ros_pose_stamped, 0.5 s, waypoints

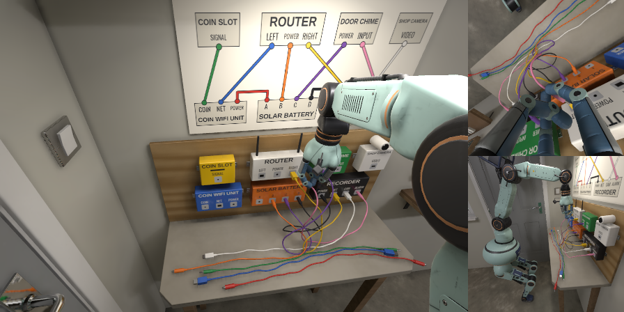R 497 -86 1018, 3 2 -100, 90 43 4, 12, tips 0 27 100, 6 3 145, -7 3 145. Base. Head -8 34. Camera 69 198 1428, 82 -11 -56, -13 -99 0
pose: {position: {x: 0.4965, y: -0.0862, z: 1.0184}, orientation: {x: 0.532, y: 0.847, z: 0.018, w: 0.006}}
gripper: {position: 0.0121}
thumb: {thumb_x: 0.0000, thumb_y: 0.0275, thumb_z: 0.1004}
index: {index_x: 0.0064, index_y: 0.0035, index_z: 0.1447}
middle: {middle_x: -0.0065, middle_y: 0.0034, middle_z: 0.1448}
base: {forward: 0.0000, left: 0.0000, turn_left: 0.000}
head: {pan: -0.132, tilt: 0.595}

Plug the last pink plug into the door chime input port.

pose: {position: {x: 0.4962, y: -0.2024, z: 1.0081}, orientation: {x: 0.693, y: 0.721, z: 0.009, w: 0.009}}
gripper: {position: 0.0193}
thumb: {thumb_x: 0.0000, thumb_y: 0.0274, thumb_z: 0.1006}
index: {index_x: -0.0130, index_y: 0.0019, index_z: 0.1331}
middle: {middle_x: 0.0130, middle_y: 0.0019, middle_z: 0.1331}
head: {pan: -0.131, tilt: 0.597}
